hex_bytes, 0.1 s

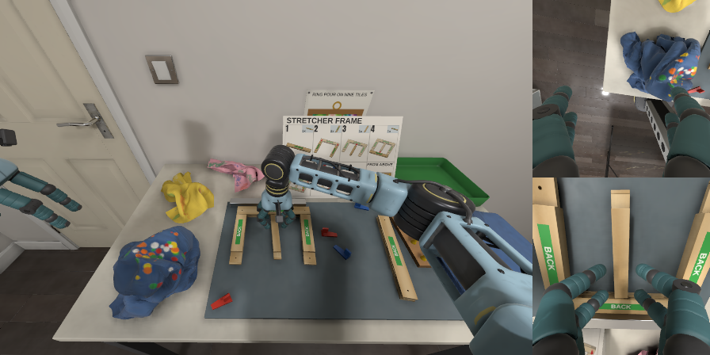R 28 498 363, 0 100 0, -100 0 -5, 33, tips 18 -25 131, 19 25 131, -19 24 131, -19 -25 131. L -417 276 205, 0 100 0, 99 0 14, 112, tips 19 66 131, 19 -66 131, -19 -66 131, -19 66 131. Base. Camera 1358, 0 66 75, 100 0 0

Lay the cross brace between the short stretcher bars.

80480085E800800800B32800800800800800800800800800800800800800800800800800800000800800800800800800800800800800800800800800800
